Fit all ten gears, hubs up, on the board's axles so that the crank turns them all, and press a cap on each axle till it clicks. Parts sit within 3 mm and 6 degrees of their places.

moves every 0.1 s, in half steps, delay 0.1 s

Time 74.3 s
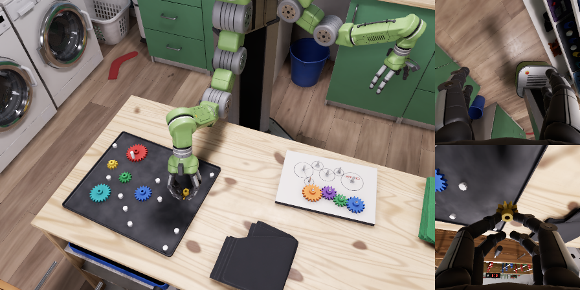C551 R461758413496592461600501492016t518484646i518516646m482511645r482490645e488741498 L662762538500600500414500450126t518574647i518426647m482426647r482574647e602726578

R583500515500470498500
R582498515500472498500
R582498517502472500500
R584498517502472500500
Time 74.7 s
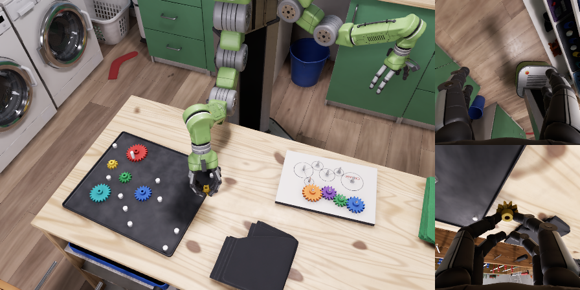C551 R478758415505592461599500513016t518484646i518516646m482511645r482490645e493743501 L662762538500600500414500450126t518574647i518426647m482426647r482574647e602726578

R583498515500470498500
R582498515500470498500
R582498517500472498500
R584500517500472500500
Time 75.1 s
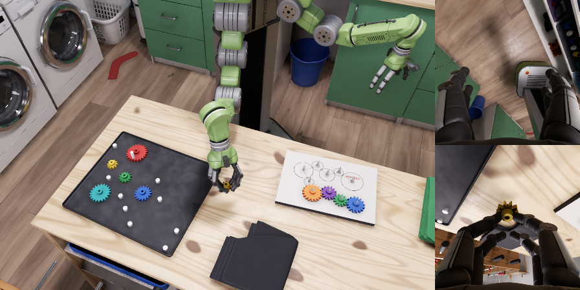C551 R496758418512592463594500533016t518484646i518516646m482511645r482490645e498744504 L662762538500600500414500450126t518574647i518426647m482426647r482574647e602726578

R582498517500470500500
R582498517500470498500
R582498517500472498500
R582500517500472498500
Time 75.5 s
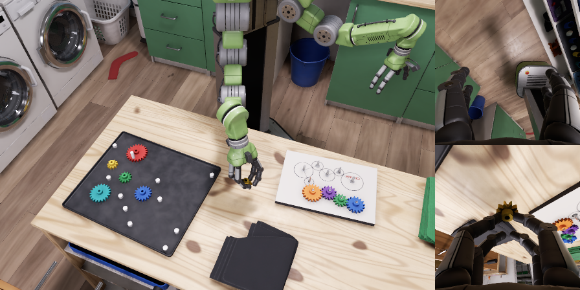C551 R513758422520592466586501552016t518484646i518516646m482511645r482490645e503744506 L662762538500600500414500450126t518574647i518426647m482426647r482574647e602726578

R582498517502470500500
R582498517502470500500
R582498517500472498500
R580500517500472498500
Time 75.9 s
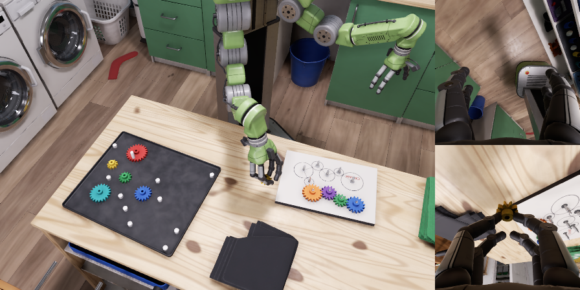C551 R531758425526592472573500568016t518484646i518516646m482511645r482490645e507744506 L662762538500600500414500450126t518574647i518426647m482426647r482574647e602726578

R582498517500470498500
R582498517500470498500
R582500517500472498500
R582502517500472500500
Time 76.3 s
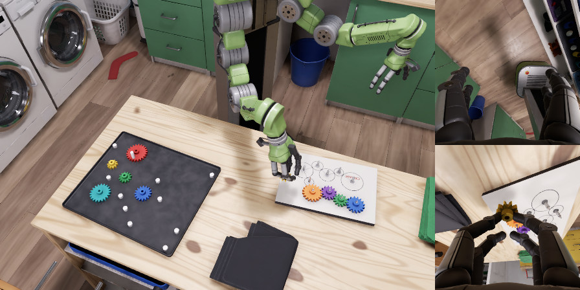C551 R548758428532592478558500582016t518484646i518516646m482511645r482490645e512743504 L662762538500600500414500450126t518574647i518426647m482426647r482574647e602726578

R580504517500472500500
R569510515500474498500
R557514513500478498500
R536514508500486498500
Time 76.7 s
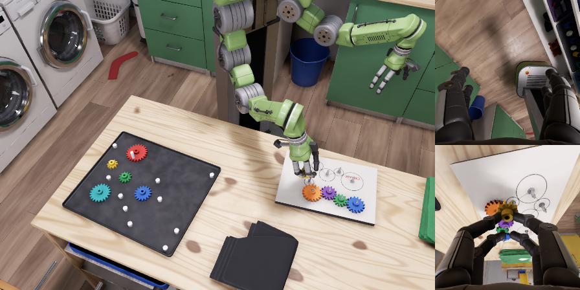C551 R565760431535592485541500591016t518484646i518516646m482511645r482490645e518742502 L662762538500600500414500450126t518574647i518426647m482426647r482574647e602726578

R517514507
hold
hold
R498498500
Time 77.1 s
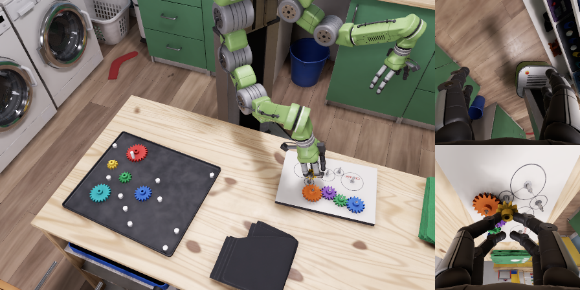C551 R570763433537592487535499594016t518484646i518516646m482511645r482490645e519743502 L662762538500600500414500450126t518574647i518426647m482426647r482574647e602726578

hold
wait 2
R498498502498498500500
R498500502498500500500
R498504498500508500500
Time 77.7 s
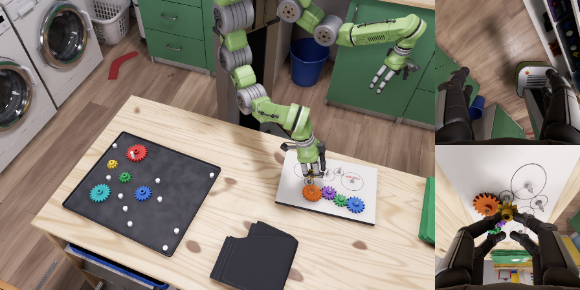C551 R570763433537592487535500594016t518484646i518516646m482511645r482490645e519743502 L662762538500600500414500450126t518574647i518426647m482426647r482574647e602726578

R498510498500514500500
R500514498500510500500
R500518500500504500500
R500520500
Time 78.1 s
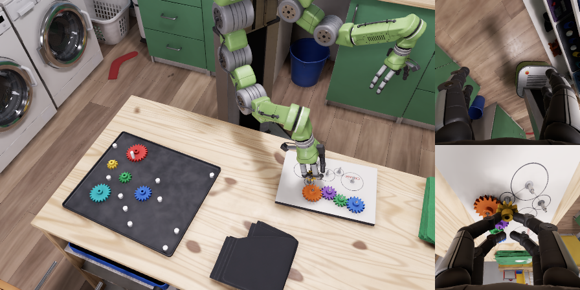C551 R570765432536592484540500591016t518484646i518516646m482511645r482490645e519744503 L662762538500600500414500450126t518574647i518426647m482426647r482574647e602726578

R498522502
R498522502
R498522502
R500522502
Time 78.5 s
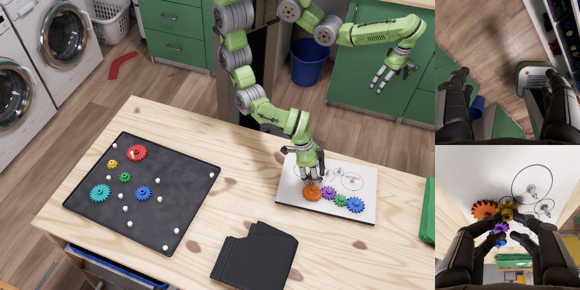C551 R570769432536592484541500591016t518484646i518516646m482511645r482490645e519746505 L662762538500600500414500450126t518574647i518426647m482426647r482574647e602726578

R500520502
R498512502
hold
hold
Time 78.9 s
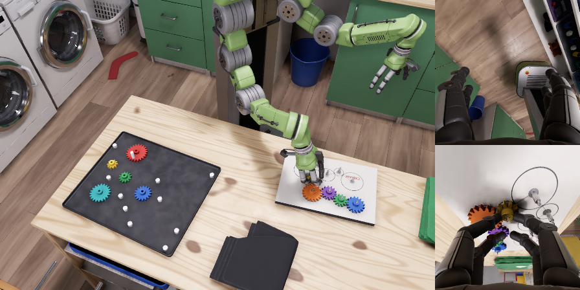C551 R570773432536592484541500591016t518484646i518516646m482511645r482490645e518747506 L662762538500600500414500450126t518574647i518426647m482426647r482574647e602726578

hold
R498500500t500502499i500498500
R498498500t500499500i500499500
R498496500i500501500m500501500r500499500
R498492502t500498500i500502500m500502500r500498500
R500480502t500498500i500502500m500503500r500497500
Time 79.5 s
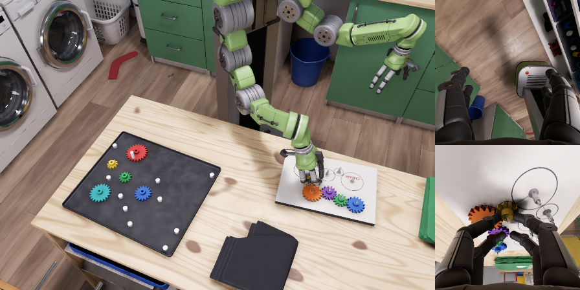C551 R570773432536592484541500591018t518483646i518517647m482511645r482490645e518747506 L662762538500600500414500450126t518574647i518426647m482426647r482574647e602726578

R498468502t500497500i500503500m500504500r500496500
R486448500500504500500m500506501r500493501
R470434501500510500500m500506501r500493501
R437442500500520500500t500499500m500505501r500495501
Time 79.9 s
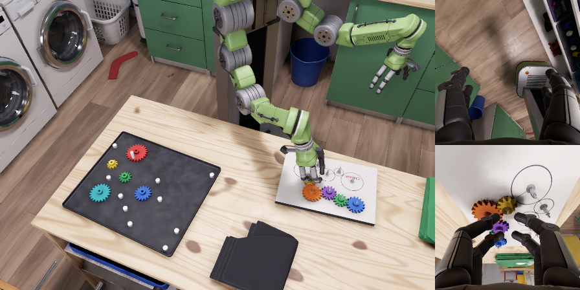C551 R569767432535592484542500591024t518480646i518520647m482516645r482485645e519745504 L662762538500600500414500450126t518574647i518426647m482426647r482574647e602726578

R409462499502528502500r500497501
R391480500502534502500r500498501
R386490499502536502500
R386498498502536502500
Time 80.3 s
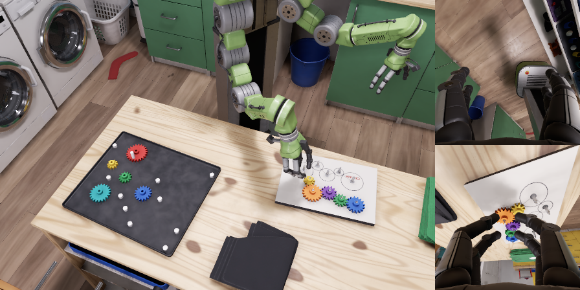C551 R553758431532592478557500582025t518479646i518521647m482520646r482480646e514744506 L662762538500600500414500450126t518574647i518426647m482426647r482574647e602726578

R386502498500536502500
R387502500500536502500
R387502500502536502500
R387500500502536502500
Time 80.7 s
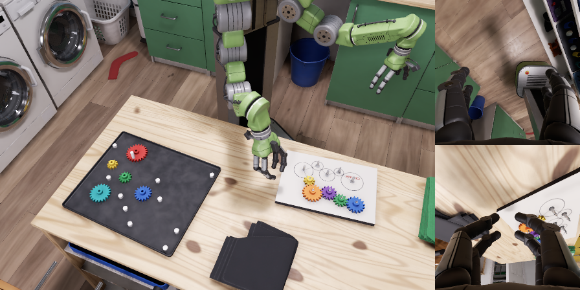C551 R529758431525592471576500565026t518479646i518521647m482520646r482479646e507745511 L662762538500600500414500450126t518574647i518426647m482426647r482574647e602726578

R387500500502536502500
R387500500501536504500
R387500500501536504500
R387500500502536502500
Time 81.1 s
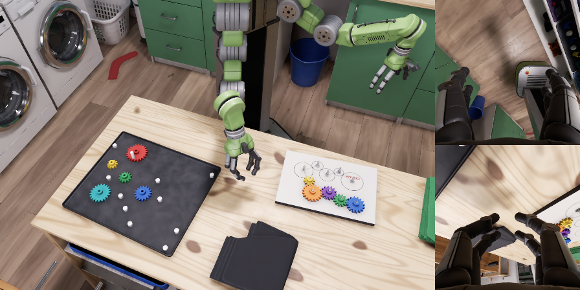C551 R506758431517593467590499544026t518479647i518521647m482520646r482479646e501745513 L662762538500600500414500450126t518574647i518426647m482426647r482574647e602726578

R387500500502536502500
R387500500502536502500
R389500502500534502500
R389500502500534502500
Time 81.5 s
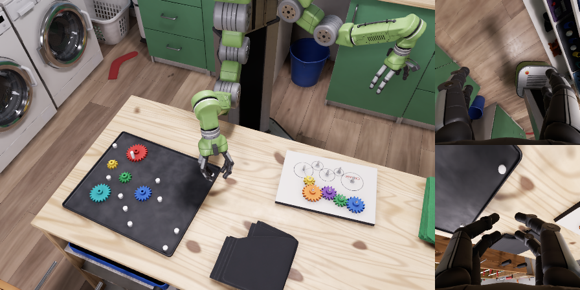C551 R483758430508593465598499520026t518479646i518521647m482520646r482479646e496745512 L662762538500600500414500450126t518574647i518426647m482426647r482574647e602726578

R389498502500536502500
R389498502502536502500
R389498502502536502500
R389498502500534502500
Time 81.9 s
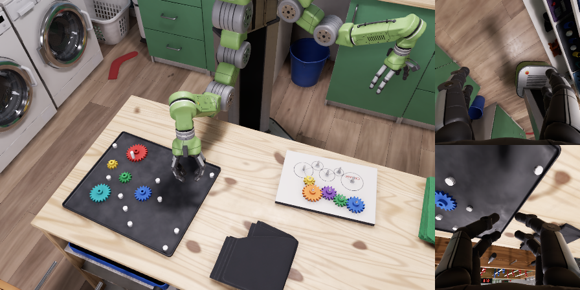C551 R460758430499594465600499496026t518479646i518521647m482520646r482479646e489744508 L662762538500600500414500450126t518574647i518426647m482426647r482574647e602726578

R389498504500534502500
R389498504500536502500
R389498504500536502500
R391498504500536502500
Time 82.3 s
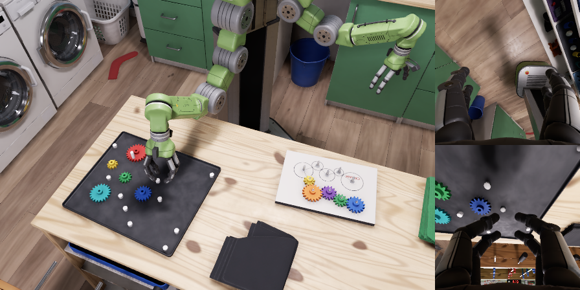C551 R436758431491594467596499471026t518479646i518521647m482520646r482479646e480741504 L662762538500600500414500450126t518574647i518426647m482426647r482574647e602726578

R389498504500536502500
R389496504500534500500
R389496504500534500500
R391500504500536502500
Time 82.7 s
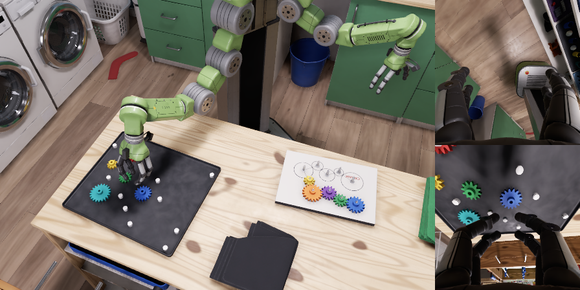C551 R413758431484594471586499449026t518479646i518521647m482520646r482479646e469736499 L662762538500600500414500450126t518574647i518426647m482426647r482574647e602726578

R393504503500536502500
R399514504500532502500
R410524505500528502500
R434538503498522502500
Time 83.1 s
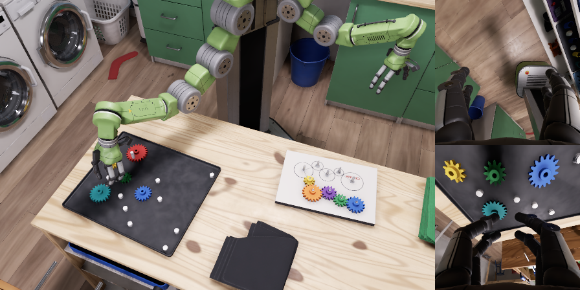C551 R390760432478595477571500429026t518479646i518521647m482520646r482479646e457728495 L662762538500600500414500450126t518574647i518426647m482426647r482574647e602726578

R458542503498514502500
R482536501498506502500
R496522501498502502500
hold
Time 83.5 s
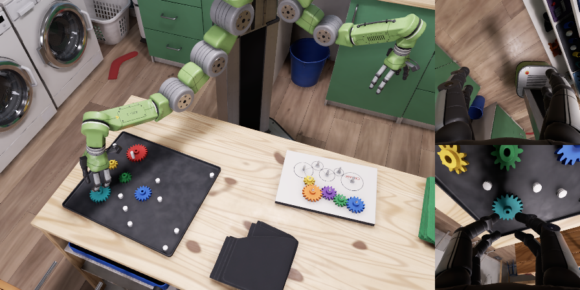C551 R380768432475595480563500422026t518479646i518521647m482520646r482479646e453725494 L662762538500600500414500450126t518574647i518426647m482426647r482574647e602726578

R502502502
hold
hold
hold
R489512492
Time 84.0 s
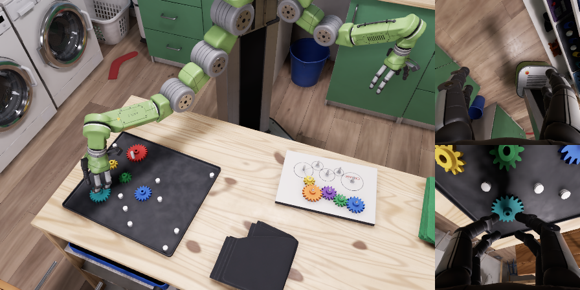C551 R380769432474595480562500422026t518479646i518521647m482520646r482479646e453726494 L662762538500600500414500450126t518574647i518426647m482426647r482574647e602726578

R479526483
R479532485
R489528494t500503500i500497500m500498500r500502500
R498522498t500505500i500495500m500496500r500505500
